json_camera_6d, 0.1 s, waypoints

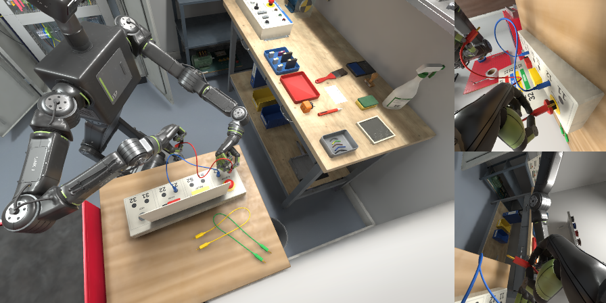R -160 -30 828, 60 32 73, 6 -93 36, 0, tips 17 35 106, 19 54 107, 7 44 67, -10 42 60, -22 40 54. L 15 78 866, 32 94 -7, 93 -30 23, 0, tips 18 -36 106, 19 -53 108, 7 -45 63, -10 -43 56, -22 -42 51. Base. Camera 894, 4 -50 -87
{"right": {"position": [-0.160, -0.030, 0.828], "rotation": [-0.796, 0.179, 0.579, 0.056, -0.930, 0.363], "gripper": 0.000, "thumb": [0.017, 0.035, 0.106], "index": [0.019, 0.054, 0.107], "middle": [0.007, 0.044, 0.067], "ring": [-0.010, 0.042, 0.060], "little": [-0.022, 0.040, 0.054]}, "left": {"position": [0.015, 0.078, 0.866], "rotation": [-0.201, 0.138, 0.970, 0.926, -0.297, 0.235], "gripper": 0.000, "thumb": [0.018, -0.036, 0.106], "index": [0.019, -0.053, 0.108], "middle": [0.007, -0.045, 0.063], "ring": [-0.010, -0.043, 0.056], "little": [-0.022, -0.042, 0.051]}, "base": [0.000, 0.000, 0.000]}

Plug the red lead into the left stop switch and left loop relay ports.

{"right": {"position": [-0.162, -0.029, 0.830], "rotation": [-0.794, 0.204, 0.573, 0.040, -0.923, 0.383], "gripper": 0.000, "thumb": [0.017, 0.036, 0.105], "index": [0.020, 0.050, 0.106], "middle": [0.007, 0.044, 0.067], "ring": [-0.010, 0.042, 0.059], "little": [-0.022, 0.040, 0.054]}, "left": {"position": [0.015, 0.078, 0.866], "rotation": [-0.200, 0.140, 0.970, 0.925, -0.301, 0.234], "gripper": 0.001, "thumb": [0.018, -0.040, 0.103], "index": [0.019, -0.048, 0.105], "middle": [0.007, -0.044, 0.063], "ring": [-0.010, -0.042, 0.056], "little": [-0.021, -0.041, 0.051]}, "base": [0.000, 0.000, 0.000]}
